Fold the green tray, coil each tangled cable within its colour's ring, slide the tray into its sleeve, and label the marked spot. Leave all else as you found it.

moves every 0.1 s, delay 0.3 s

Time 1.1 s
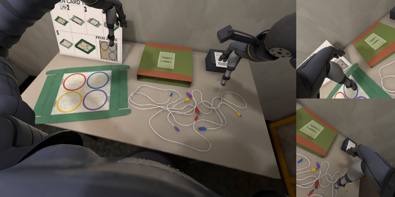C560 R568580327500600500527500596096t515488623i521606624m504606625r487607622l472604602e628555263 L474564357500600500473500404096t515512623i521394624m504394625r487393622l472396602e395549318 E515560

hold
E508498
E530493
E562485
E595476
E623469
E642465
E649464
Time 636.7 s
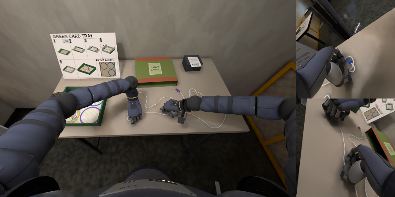C554 R531665339499600500417499555002t518535605i518560608m506544574r490541566l479539560e611576294 L478665335499600505474495596012t517473606i517434607m506457574r490460566l478461560e421591306 E500554

L494503499500449499500t502508502
Rt500497502 L494503498499453499500t502504501i500499502r500500499
L493503498499456500500t503498500i501509499m500500497r500500497l501500498
Rt500497502 L495503498500461499500t502495499l501500497
L496502498500465499500i501505499m500500497r500500497
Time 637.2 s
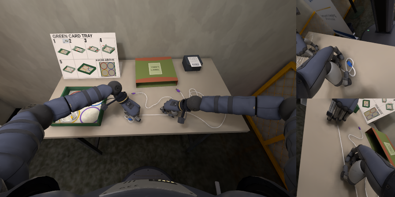C554 R531665339499600500417499555002t517535605i518560608m506544574r490541566l479539560e611576294 L477665334496600503412495548025t514479606i516421608m506457574r490460566l478461560e404593297 E500554

Rt501498501 L497501498500468499500t501501501i500498501m500500502r500500502l500500502
L498501498500470500500t501503501r500500502l500500502
L498501498500472500500t501504501
L498501498500473500500i499497501r499500501l500500501
Rt501498501 L497501498500472500500
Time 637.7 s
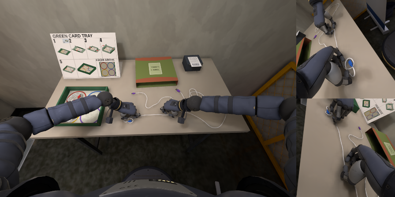C554 R531665339500600500417499555003t517534605i518560608m506544574r490541566l479539560e611576293 L474665333496600499403496476019t516477606i517429607m506457572r491460564l479461558e391594284 E500554

Ri500499500 L497502498500470500500t501502501r500500501
Rt501499500 L496502498500467500500
Rt500499500 L496502498500464501500
L495502498500459501500t501500500
Ri499500501 L495502498500455501500i499500501e521529482
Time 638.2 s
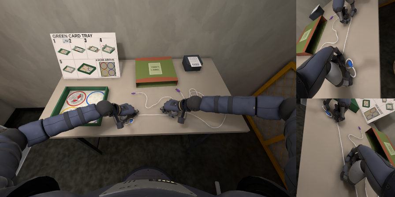C554 R531665339499600500417499555003t518534604i518560608m506543574r490541566l479539560e611576293 L474665332497600497427496431024t516480606i517426607m506457574r490460566l479461560e390601275 E500554

Rt499500501 L496502498500456501500e526527486
Rt499501501 L497500498500461501500e527524490
L499493498500478501500
Rt500501502 L501486499500498501500
Rt500500501 L500485502500524501500t499499500
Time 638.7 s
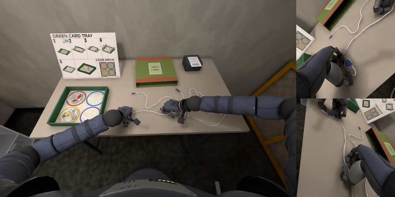C554 R531666339499600500417499555003t518533605i518560608m506543574r490541566l479539560e611576293 L472665331500600496493496400023t517480606i516427607m506457574r490460566l479461560e401615267 E500554

L498489502500544500500i500501499
Ri499501501 L498493501500551500500
L499496500500549499500
L500499501500545499500
L500499501500541499500
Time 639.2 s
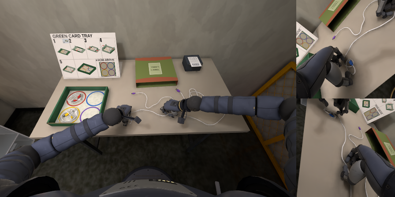C554 R531665339499600500417499555002t517534606i518559608m506543574r490541566l479539560e611576293 L472660331498600496463495407023t517480606i516426608m506457574r490460566l479461560e392605270 E500554

L500499501500537499500
L500500501499535499500
L501500501499535500500
L501500501500536500500
Ri499502501 L501500500500540500500
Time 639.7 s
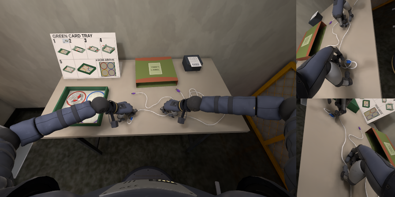C554 R531665339499600500417499555002t517534606i518559608m506543574r490541566l479539560e611576293 L471659331496600498412495453023t516479606i516427607m506457574r490460566l479461560e387594278 E500554

L501500500500544500500
L502500500500549499500
L502500500500552500500
L501501500500554500500e537495531
L501502500500554500500
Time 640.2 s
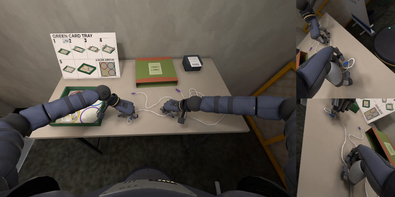C554 R531666339499600500417499555003t517534606i518560607m506543574r490541566l479539560e611576293 L472659331495600502405495530023t516479606i516427607m506457574r490460566l479461560e397591292 E500554

L500503500500549500500
Ri499502502 L500504500500540501500
L500503500500523501500
L500501500500509501500
hold
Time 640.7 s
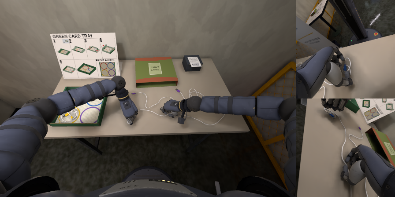C554 R531666339499600500417499555003t517534606i518560607m506543574r490541566l479539560e611576293 L472660331499600504460496592023t516479606i516427607m506457574r490460566l479461560e411589303 E500554

hold
L502501502500506500500t500504500i500496500
L505501503500513500500
L506500504500516500500
L505501504500515500500
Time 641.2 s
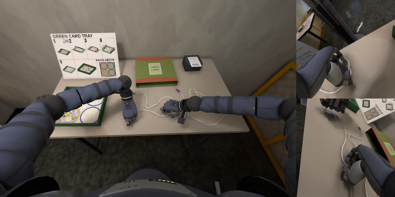C554 R531666339499600500417499555003t517534606i518560608m506543574r490541566l479539560e611576293 L472661331499600504482496598023t516479606i516427607m506457574r490460566l479461560e417589306 E500554

L503506503500510500500t499501500
L501511501
R499502500 L500513500
R498502499500501499500 L500511500500497500500
R498502499i499502502 L499506500500483500500e492502497
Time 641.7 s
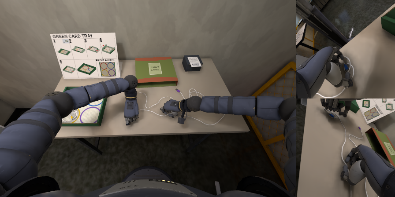C554 R531666339499600500417499555003t517534606i518560608m506543574r490541566l479539560e611576293 L475662332500600504504496600028t516483607i516423607m506457574r490460566l479461560e423588308 E500554

R498502499 L499502500500467500500e479503492
R497502500499501500500 L499502500501454500500i499499501
R496502499 L499502500501446500500
R496502499 L499502500501444500500i498498502
R497502499 L499502500500445500500e459504472
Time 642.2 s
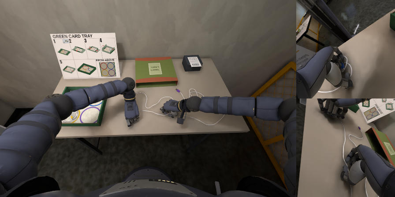C554 R530666339500600501417500556002t517534606i518559608m506543574r490541566l479539560e611577293 L474665332498600504473496596028t516484607i517423606m506457574r490460566l479461560e417591304 E500554

R498502500 L499502500500448500500
R498502500500501500500 L499503501501452500500
R497502500 L499503501501457500500
Ri499503502 L498503500501461500500
R497502500 L497503501500465500500
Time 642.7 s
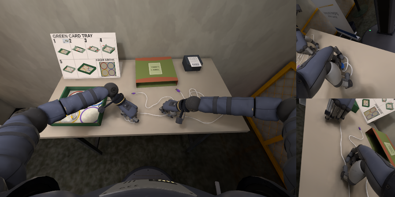C554 R529665339500600500418500557003t517534606i518560608m506543574r490541566l479539560e610577294 L474665332495600501409495541029t515484607i516422607m506457574r490460566l479461560e401593294 E500554

R497502500 L497503501500468500500t501501500
R496502500500501500500 L497502501500470500500i499499502
L497503500500471501500
L498503500500470501500
L498503499500469501500
